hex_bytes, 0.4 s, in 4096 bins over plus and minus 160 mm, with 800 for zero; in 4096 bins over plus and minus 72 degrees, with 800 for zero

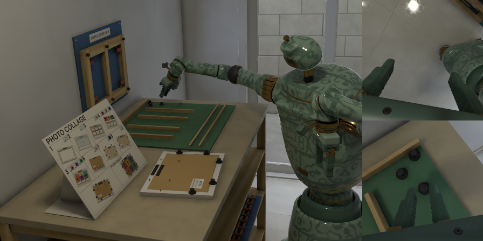R -135 720 2369, -45 82 35, 61 -1 79, 21. L 405 659 1311, -1 100 0, -4 0 100, 86. Base. Camera 791, -2 35 94, 100 6 0

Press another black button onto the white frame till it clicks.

7D280183F800800800D0280080080080080080037F800800800
